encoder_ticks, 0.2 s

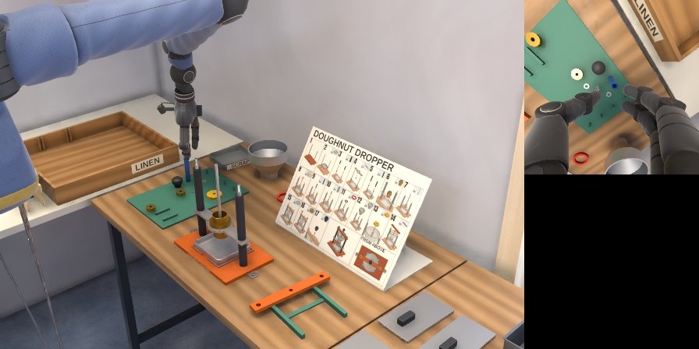R joints 93 1 -120 82 -54 5 128, 776 178 133, 4 10 -99, 71 69 10, 35, tips 0 -29 176, 15 28 178, -15 28 178. Torso joints 884. Base. Camera -269 -1366 1036, 58 66 -48, 74 -67 -3
3103,2062,679,2982,1433,2102,3507,35,0,-29,176,15,28,178,-15,28,178,884,0,0,2048

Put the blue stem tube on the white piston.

3095,2055,680,2966,1436,2102,3502,35,0,-30,176,15,29,178,-15,29,178,884,0,0,2048
